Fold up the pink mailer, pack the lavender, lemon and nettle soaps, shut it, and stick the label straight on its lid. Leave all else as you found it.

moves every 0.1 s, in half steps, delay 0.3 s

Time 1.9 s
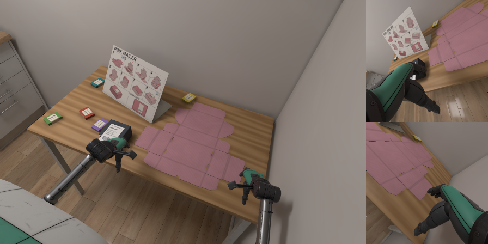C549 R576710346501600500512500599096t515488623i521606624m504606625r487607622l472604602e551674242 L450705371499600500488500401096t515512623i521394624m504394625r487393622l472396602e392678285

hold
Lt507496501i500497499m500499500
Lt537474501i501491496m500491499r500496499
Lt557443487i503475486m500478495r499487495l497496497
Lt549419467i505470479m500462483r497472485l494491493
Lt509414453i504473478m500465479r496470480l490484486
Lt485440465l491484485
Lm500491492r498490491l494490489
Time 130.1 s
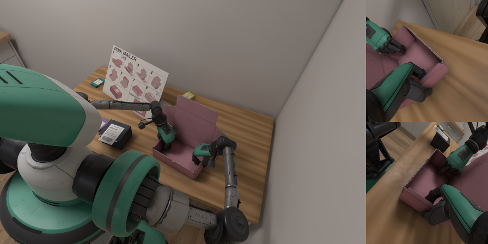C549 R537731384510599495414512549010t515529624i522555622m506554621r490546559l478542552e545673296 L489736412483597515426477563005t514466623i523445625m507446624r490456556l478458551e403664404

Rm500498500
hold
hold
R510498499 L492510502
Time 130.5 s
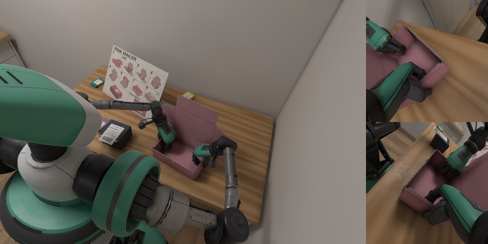C549 R537731384509599495413511549010t515529624i523554623m506554621r490546559l478542552e545673296 L489736412483597515426477563005t514466624i523445625m506447624r490456556l478458551e403664404

R512498497505508510500 L492510504
R516498493 L490512505
R519498491505508512500r500498499 L488512507
R521498491505508512500i499495498m499497498 L485512509t503483494i499508497m500506497
R523498491505508512500 L483512511
R525498491505510512500l500499499 L481512515
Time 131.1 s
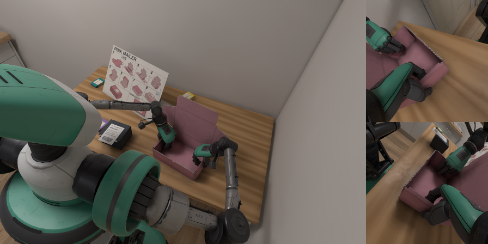C549 R538731383508600496413509549010t515529624i523555623m506554621r490546560l478543552e545673295 L489736412483597515426477564005t514465623i523444625m506446624r490455557l478458551e403664404

R527498489505512512500r500499499 L477512517
R527500491 L477514517
Rr500498499l500499499
Rr500498499
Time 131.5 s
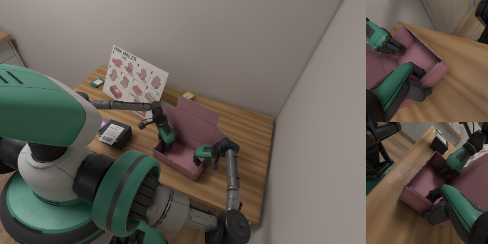C549 R538731383507600497413507549010t515530624i523555623m505554621r490547560l478543553e545672294 L489735411483597515427477564006t515465623i523443625m506445625r490455557l478458551e403664404

hold
Rl500499499
hold
hold
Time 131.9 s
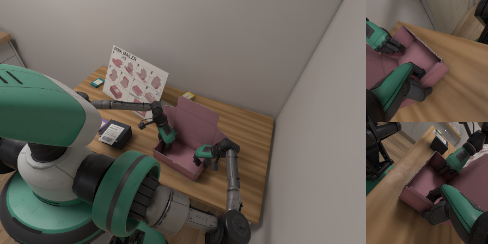C549 R538731383507600498413507549009t515530624i523555623m505554621r490547561l478544554e545672293 L489735411483597516427477565006t515464623i523443625m506445625r490455557l478458551e403664404

R520502493 L483512513t501492497i500505498m500504498r500501500
R518502493502512508500 L491510510t500501500i500501500m500501500r500500501
R514502493500510508500 L498508504i500499500m500499500r500500501
R510502495500510508500 L502504500t500501500i500499500m500498500r500501500
R506502498500510504500 L500502500t500502500i500498500m500498500r500500499
R504502500498508502500m500498499 L498498502t500503500i500497500m500497500
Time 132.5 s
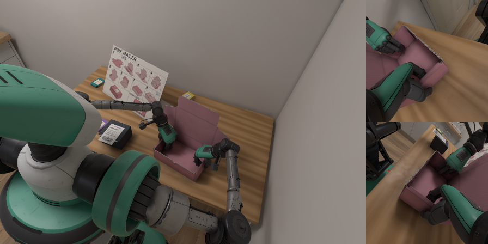C549 R539731382508600497413509549009t515530624i523555623m505554621r489547561l478544553e546672293 L490735411482597516427476564008t514466623i523441626m507444625r490455558l478458551e404664404

R502502500496506500500l500499499 L496496504t501509500i500491500m500490500r500501502l501502502
R500502502496506498500 L496496504t501514500i500487500m500485500r500503504l500501503
R500502502496504496500r500499499 L496492502498496498500t500517501i500483500m500482501r501506507l500502506
R498502502494504496500t503528488i499495497l500499499 L500486500500494500500i501486500m500487501r500504506
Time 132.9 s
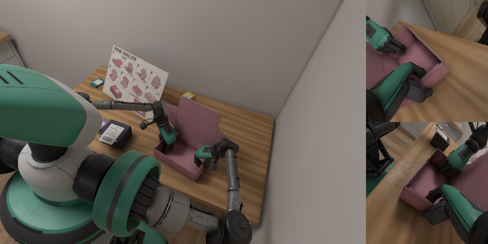C549 R539731382512599494415513551007t515532624i523554623m505554621r490546560l478543553e546671293 L490735411482597515426477563017t515470624i523437625m507439625r490455558l478459552e404664404

R496502500t503526488i499494497m500497498 L502470500502484502500r500502506l500500503
R494500498498504500500t503525489m500496498r500498499 L504452500502478502500i500498500m500497500r500501506l501500502
R492500496t503528488i498488496m500492497 L502436502494482492500r500500501e473476519
R492500496500504500500m500492498 L498430502487490479500
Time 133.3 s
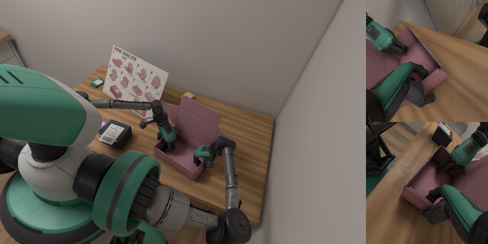C549 R539732382516598491416518552005t516535623i523556623m505554621r490546559l478542552e546672295 L490732411481597514423476559051t514486625i524419625m507421626r490460566l478461557e403662405

R490500497 L492430506482496471500r500500498l500500501
R490502497498502498500 L494436500482496469500r500500499
R490502497498502498500 L503458482486486471500r500500499
R492502498 L514482461491474475500
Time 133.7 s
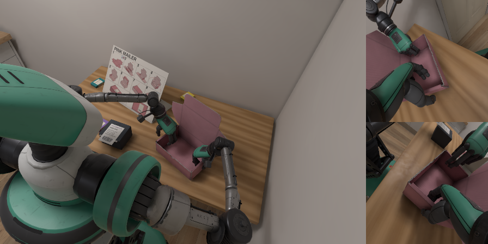C549 R538732381516598490418519554004t516535623i522555623m505553621r490545559l478542551e546671294 L490717411492600505416491553053t514487625i523420625m507420626r490460567l479461559e394660409

R496502498500502500500t502528488r500499498 L521492451495470478500
R498502498 L521494449495468478500
L519494449493468478500
L519494449493468476500
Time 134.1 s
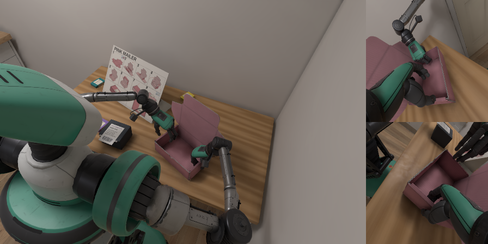C549 R536732381517598489419520555004t516535623i522555623m505553621r490544558l478542551e546671293 L493711404511599499409511539053t514487625i523420625m507420626r490460566l478461559e384664409

L519494451495468476500
L519494449495468478500
L521492449495468478500
L521492451495468476500
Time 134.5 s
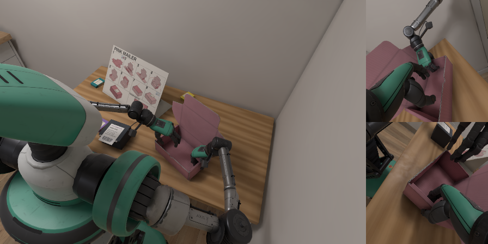C549 R536732381517598489419520555004t516535624i522555623m505553621r490544558l478542551e546671293 L498710393528596499405528516053t514487625i523420625m507420626r490460566l478461559e378670406

L518494459495470478500
L514494467497476484500
Rt501528488 L507498482498486492500
L504498494500494496500
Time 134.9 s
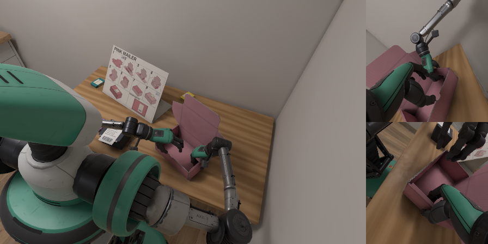C549 R536732381517598489419521555004t516535624i522555623m505553621r490544558l478542551e546671293 L503708383543590503410543494053t514487625i523420625m507420626r490460566l478461559e378685395

hold
hold
hold
hold
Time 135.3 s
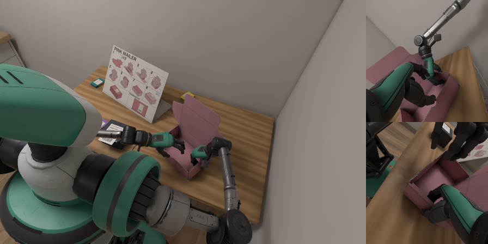C549 R536732381517598489419520555004t516535624i522555623m505553621r490544558l478542551e546671293 L504708380547588506413547488053t514487625i523420625m507420626r490460566l478461559e378690390

L498500500
L496500500
R500502500500500500500
Rt500528488m500493496r500499498
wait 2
Lt505497500i501496500m500499500
